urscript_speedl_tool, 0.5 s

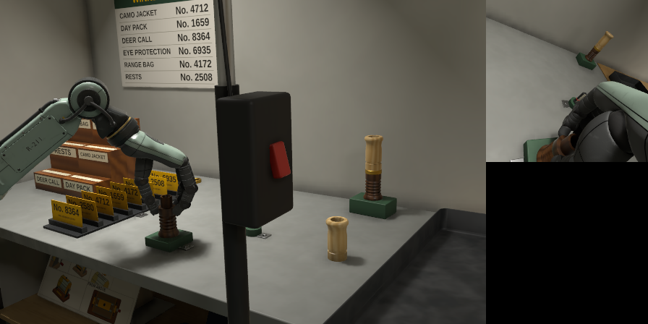R -169 312 982, 1 100 1, 96 -1 28, 26, tips 20 32 149, 28 77 150, 5 76 150, -16 71 145. Base. Camera 1195, -1 23 97, 100 4 0

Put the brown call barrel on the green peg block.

speedl(in_tool([0.000, -0.001, 0.003, 0.00, 0.00, 0.00]), a=5)
rq_move(191)
set_thumb([-0.004, -0.039, 0.008])
set_index([0.001, 0.027, 0.006])
set_middle([-0.001, 0.015, 0.004])
set_ring([0.000, 0.004, 0.000])
set_base([0.000, 0.000, 0.000])
